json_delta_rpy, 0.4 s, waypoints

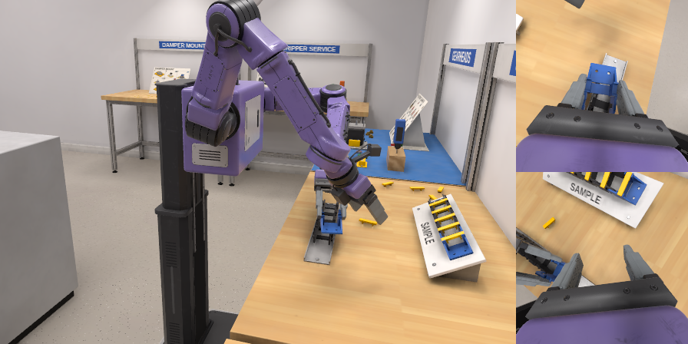R 488 -292 161, 49 41 -77, 64 -77 0, 75. L 399 -180 95, 9 -65 -76, -99 -13 0, 55. Base. Camera 425 -1237 537, -21 93 -30, 97 22 2

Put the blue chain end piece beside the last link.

{"right": {"position": {"x": 0.0, "y": 0.2, "z": 0.1}}, "left": {"position": {"x": -20.3, "y": -31.5, "z": -14.0}, "rotation": {"roll": -0.3, "pitch": 0.0, "yaw": -9.3}, "grip": 0.48}}
